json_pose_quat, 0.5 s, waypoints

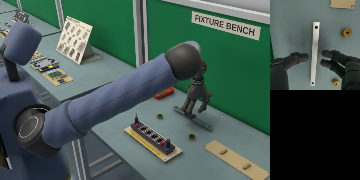R 831 -192 52, 0 0 -100, -99 -13 0, 34, tips 0 -29 159, 15 28 160, -15 27 160. Base. Camera -38 -1177 927, 41 77 -49, 87 -50 -5
{"arm": {"position": [0.831, -0.192, 0.052], "rotation": [0.000, 0.750, -0.661, 0.000], "gripper": 0.034, "thumb": [0.000, -0.029, 0.159], "index": [0.015, 0.028, 0.160], "middle": [-0.015, 0.027, 0.160]}, "base": [0.000, 0.000, 0.000]}

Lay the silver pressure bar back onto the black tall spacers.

{"arm": {"position": [0.833, -0.191, 0.010], "rotation": [0.000, 0.750, -0.662, 0.000]}}
